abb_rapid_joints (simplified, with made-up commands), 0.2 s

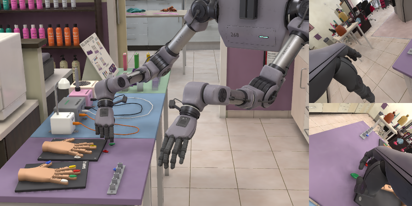R joints -2 41 94 65 -60 -41, 448 -436 21, 1 1 -100, 79 61 1, 9, tips 15 30 109, 22 63 110, 5 43 74, -11 40 67, -27 38 60. L joints 33 -17 73 159 63 -168, 676 17 139, 14 -4 -99, -99 -11 -14, 96, tips 15 12 123, 26 -105 124, 5 -106 125, -16 -106 122, -40 -102 103. Torso joints 498. Base. Camera 1788 748 739, -78 -55 -30, -57 82 -2
T_ROB_R: MoveAbsJ [-2.5,41.2,93.9,64.9,-60.3,-41.4], v10, fine, tool0;
T_ROB_R: g_MoveTo 8.7;
T_ROB_R: Set_thumb [15.5,29.6,108.6];
T_ROB_R: Set_index [22.3,63.1,109.6];
T_ROB_R: Set_middle [5.0,43.5,74.1];
T_ROB_R: Set_ring [-11.3,40.0,66.6];
T_ROB_R: Set_little [-27.1,37.7,59.9];
T_ROB_L: MoveAbsJ [33.0,-16.7,73.5,159.4,62.6,-167.6], v10, fine, tool0;
T_ROB_L: g_MoveTo 96.0;
T_ROB_L: Set_thumb [15.0,12.0,123.1];
T_ROB_L: Set_index [25.9,-105.5,124.4];
T_ROB_L: Set_middle [5.0,-106.2,125.3];
T_ROB_L: Set_ring [-16.1,-106.3,121.7];
T_ROB_L: Set_little [-39.7,-102.0,103.2];
Set_torso [498.3];
Set_base [0.0,0.0,0.0];

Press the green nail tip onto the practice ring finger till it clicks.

T_ROB_R: MoveAbsJ [-3.0,39.9,93.0,64.9,-59.7,-43.1], v80, fine, tool0;
T_ROB_R: Set_thumb [15.3,29.7,108.8];
T_ROB_R: Set_index [22.3,63.3,109.6];
T_ROB_R: Set_middle [5.0,43.4,73.2];
T_ROB_R: Set_ring [-11.3,40.1,65.9];
T_ROB_R: Set_little [-27.1,37.7,59.1];
T_ROB_L: MoveAbsJ [33.0,-16.6,73.4,159.4,62.6,-167.6], v10, fine, tool0;
T_ROB_L: Set_index [25.9,-105.4,124.4];
Set_base [-0.1,0.0,0.0];
